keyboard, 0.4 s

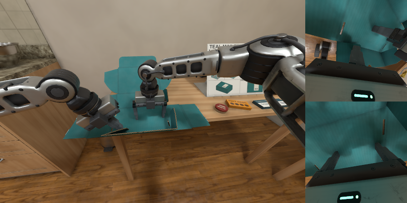R -12 325 336, 0 100 0, 99 0 11, 109. L -122 293 246, 40 90 18, 85 -44 30, 0. Base. Head -7 36. Camera 1120, 0 59 81, 100 0 0

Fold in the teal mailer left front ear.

L> a73 r18 w34 i1 e1 j2
